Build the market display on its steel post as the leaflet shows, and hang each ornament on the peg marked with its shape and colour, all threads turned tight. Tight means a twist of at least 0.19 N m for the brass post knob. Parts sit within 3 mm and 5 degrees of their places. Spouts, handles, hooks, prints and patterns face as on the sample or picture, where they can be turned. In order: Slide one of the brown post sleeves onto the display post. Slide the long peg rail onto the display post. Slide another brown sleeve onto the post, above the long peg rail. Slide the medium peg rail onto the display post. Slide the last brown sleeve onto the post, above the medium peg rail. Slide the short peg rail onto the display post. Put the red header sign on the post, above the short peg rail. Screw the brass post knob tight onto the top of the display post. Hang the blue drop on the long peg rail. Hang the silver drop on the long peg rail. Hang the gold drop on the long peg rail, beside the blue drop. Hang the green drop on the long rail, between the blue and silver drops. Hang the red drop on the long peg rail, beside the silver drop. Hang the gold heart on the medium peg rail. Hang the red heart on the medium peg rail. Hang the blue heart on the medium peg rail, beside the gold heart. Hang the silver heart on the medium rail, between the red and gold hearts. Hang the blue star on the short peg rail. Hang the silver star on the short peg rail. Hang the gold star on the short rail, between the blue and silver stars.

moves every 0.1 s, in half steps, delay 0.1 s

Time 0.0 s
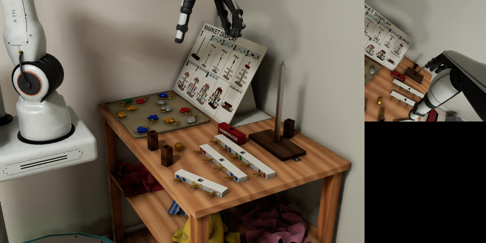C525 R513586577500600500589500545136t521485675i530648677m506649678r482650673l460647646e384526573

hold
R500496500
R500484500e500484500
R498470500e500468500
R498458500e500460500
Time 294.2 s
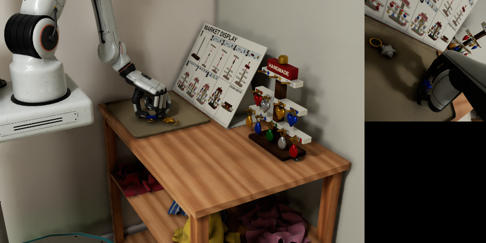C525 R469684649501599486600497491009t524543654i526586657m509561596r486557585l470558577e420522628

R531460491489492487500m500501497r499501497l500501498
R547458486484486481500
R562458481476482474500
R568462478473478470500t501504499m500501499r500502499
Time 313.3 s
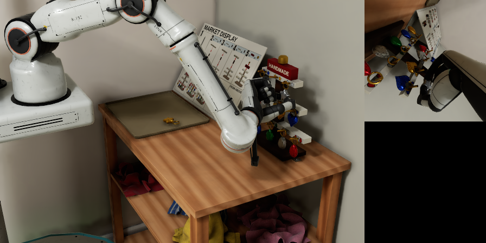C525 R574636579588489545455502589009t524544655i525586657m509563596r486559585l470557577e472556543

Rt500498500i500502500l501500500
Rt500497500i500502499l501500499
Rt500497500i500503500
R498498500t500492500i499509499m500499504r500500503l500500502
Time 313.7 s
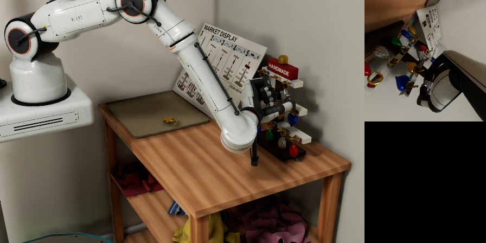C525 R574636579588489545455502589013t524541655i525588657m509563595r486559585l470557577e472556543

Rt500495500m500499507l501498504
Rm500499508r500501505
Rm499500506r500500503l501498504
Rr500500503l500500503
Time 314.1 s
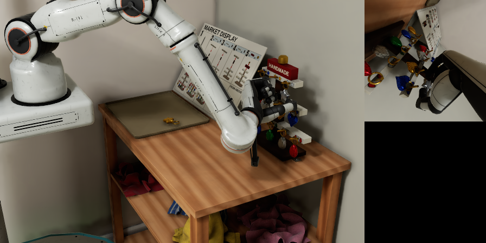C525 R574636579588489545455502589022t524536655i524597656m509561603r486559589l470555581e472556543

Rr500499502
Rm500500501r500499502l500501502
Rt499501500i500499500r500499502
R490498497r500499502
R481498492
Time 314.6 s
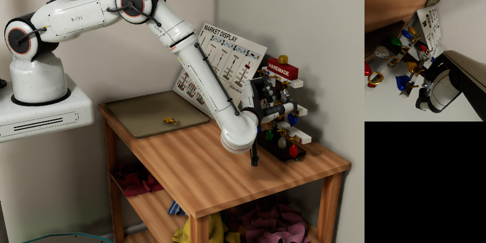C525 R574636579588489545455502589022t524536655i524597656m509561605r486558593l469555584e472556543

R473498490498500502500
R467498489496496506500
R456502494489492509500
R443508505483490515500
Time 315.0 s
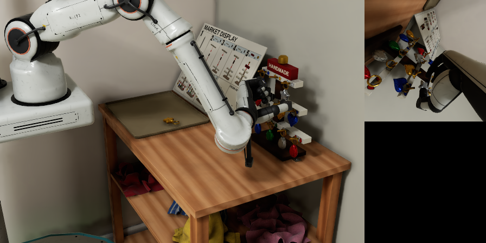C525 R568636577588492547453503588021t524537655i524596656m509561605r486557594l470556585e469551541

R432514520476488522500
R424518538472484526500
R421522551472484528500
R422526562471484530500
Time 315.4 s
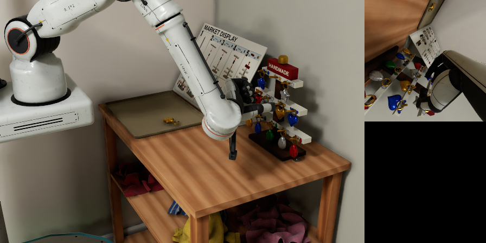C525 R555641581583511554445509583021t523537655i524596656m509561605r486557594l470556585e464541543

R424526566471482530500
R424526570474482528500
R426526570476482526500
R426526572476482526500
